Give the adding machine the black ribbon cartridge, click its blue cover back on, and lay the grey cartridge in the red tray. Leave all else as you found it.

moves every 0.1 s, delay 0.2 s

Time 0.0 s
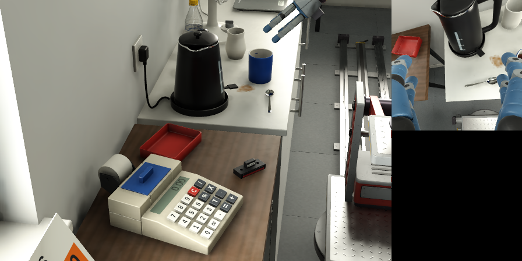C531 R553680689426567500522524595126t518426647i518574647m482574647r482426647e628569632

hold
R497500496500499500500t500504500i500496500m500496500r500504500
R493501490500497500500t500507500i500493500m500493500r500507500
R485503479500495499500t500510500i500491500m500491500r500509500
R478504467500494499500t500510500i500490500m500490500r500510500
R472504459500493499500t500508500i500490500m500490500r500510500
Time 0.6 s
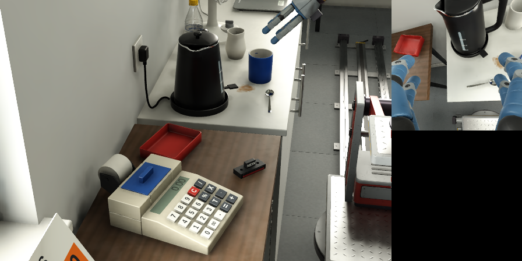C531 R550681685427568497518524595117t518434647i518566647m482566647r482434647e627569631

R470503455501493498500t500506500i500490500m500490500r500510500
R469503453502494498500t500505500i500489500m500489500r500511500
R469502452503496498500t500506500i500489500m500489500r500511500
R469501453504497498500t500507500i500489500m500489500r500511500
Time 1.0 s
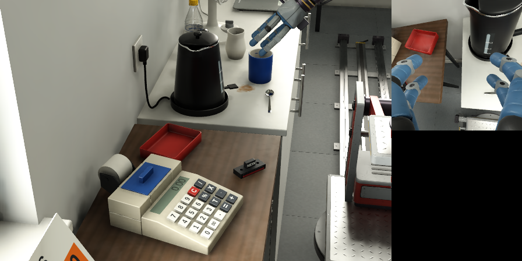C531 R537682666429570492510522597094t518444647i518553647m482553647r482447647e624568624

R469501452505497498500t500507500i500490500m500490500r500510500
R469501452505498498500t500508500i500496500m500496500r500504500
R469501452505499498500t500508500i500496500m500496500r500504500
R469501453504500498500t500498500i500498500m500498500r500502500
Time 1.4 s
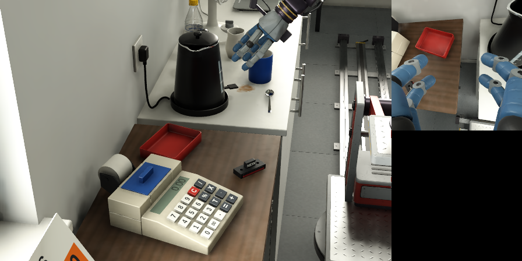C531 R524683645432573494507514599074t518452647i518542647m482542647r482458647e621568617

R469501453504501498500t500508499i500480497m500480497r500520497
R469501453504502497500t500501500i500499500m500499500r500501500
R469501452504503497500t500504500r500496500
R468501454504504497500t500502500i500508501m500508501r500492501
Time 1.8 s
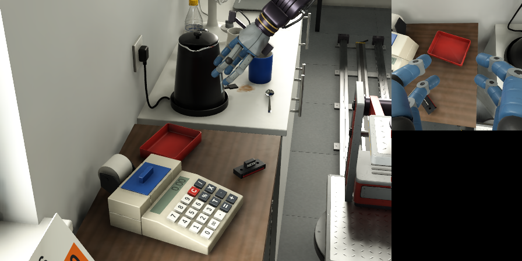C531 R509684623435576502510506599059t518458647i518534646m482534646r482466646e615568611

R470502456503505496500t500502500i500504500m500504500r500496500
R470503457502507495500
R469504456502508494500
R468505454501508494500
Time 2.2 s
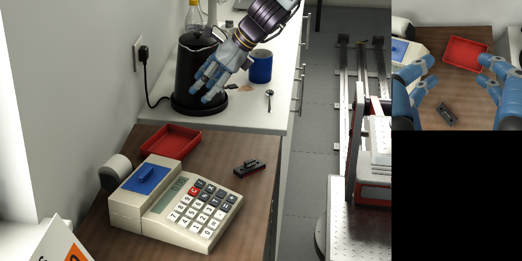C531 R497685606440579510518502598063t518460647i518539647m482539647r482461647e604571604

R468506454500509495500
R469508455499509494500
R469511455498509494500
R469513455498509494500
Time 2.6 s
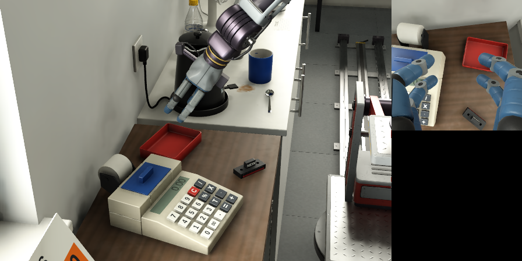C531 R484688587450585518531499595064t518460647i518540647m482540647r482460647e589579594

R469515456497508494500
R471517459497506496500
R474519463498503497500
R480518470498501498500
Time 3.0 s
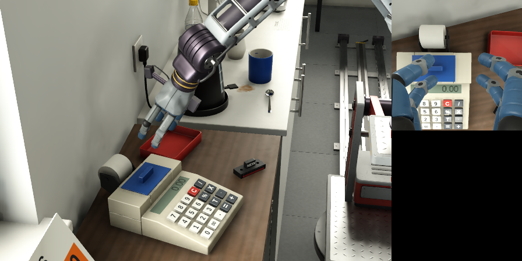C531 R471694569459589520542499591064t518460647i518540647m482540647r482460647e574592583

R486513480
R492508489499499501500
R497504495
hold
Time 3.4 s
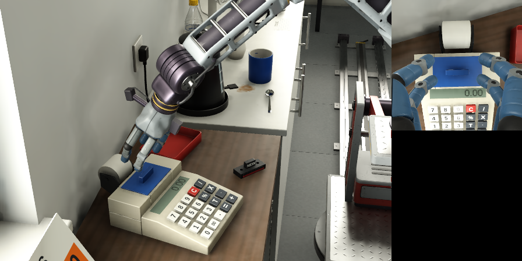C531 R465700559461590518542500591064t518460647i518540647m482540647r482460647e567600577

hold
hold
R499510505
R498520509
R498522507
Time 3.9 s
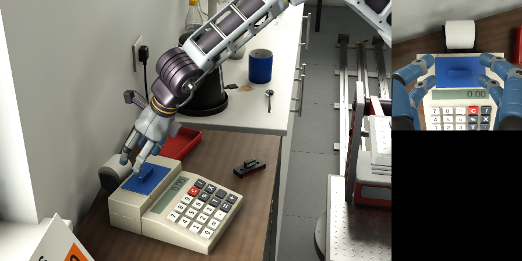C531 R465700559460590518542500591064t518460647i518540647m482540647r482460647e566600577

R499516502t500502500i500498500m500498500r500502500
R500513500t500501500
R501510500t500511498i500484497m500484497r500516497
R501505500t500501500i500499500m500499500r500501500
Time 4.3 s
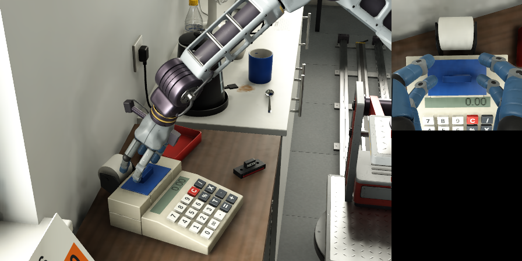C531 R464709561461590518542500591062t518461647i518539647m482539647r482461647e564603577

R500502500t500506499i500492499m500492499r500508499
Rt500497501i500505501m500505501r500496501
Rt500503501i500497501m500497501r500499501
Rt500504501i500496501m500501501
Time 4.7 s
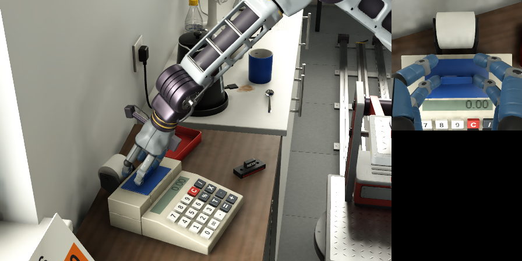C531 R464711561461590518542500591050t518466647i518532646m482532646r482467646e563604577

Rt500505500i500495500
Ri500499499m500499500r500501500
Rt500510497i500486496m500484496r500516497
Rt500524491i500467487m500464487r500535488
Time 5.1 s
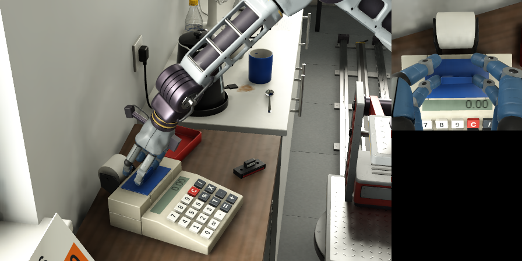C531 R464711561461590518542500591041t518471647i518528646m482532647r482467646e563604577

Rt500534483i500454474m500450473r500550474
Rt500522488i500469481m500453475r500547476
Rt500483507i500524510m500496501r500505501
Rt500481507i500526510r500506501
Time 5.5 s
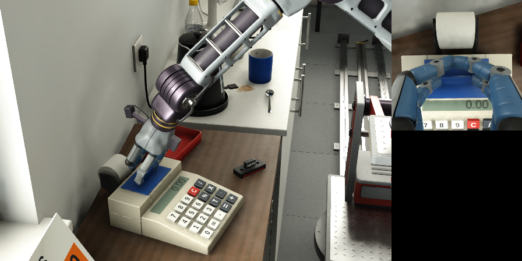C531 R464711561461590518542500591000t518492639i518501636m482529646r482470646e563604577

Ri500524509m500495501r500507501
Rt500494502m500493500r500509500
Rm500492499r500509499
R500501500m500491499r500510499
